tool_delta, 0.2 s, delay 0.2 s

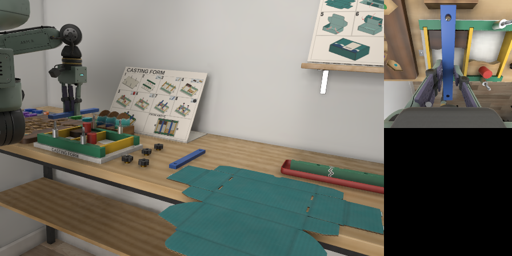R -397 196 1071, 0 100 0, 89 0 -46, 23. Base. Camera 1173, 1 22 98, 100 -6 0

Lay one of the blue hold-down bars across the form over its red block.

R501500506498500501477 B500500500
